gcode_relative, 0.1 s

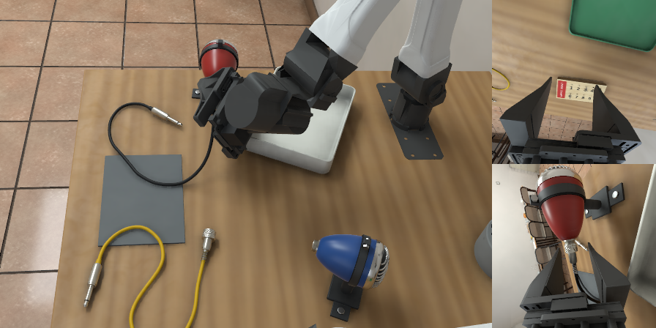R 418 -291 71, 65 -56 -52, -58 8 -81, 48. L 398 293 112, -2 -2 -100, -1 100 -2, 75. Camera 493 394 663, -14 -66 -74, -99 11 9

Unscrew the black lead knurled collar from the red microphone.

T1 G91 G1 X0.3 Y-0.8 Z5.1 A-0.7 B-6.8 C-0.2 S48.0
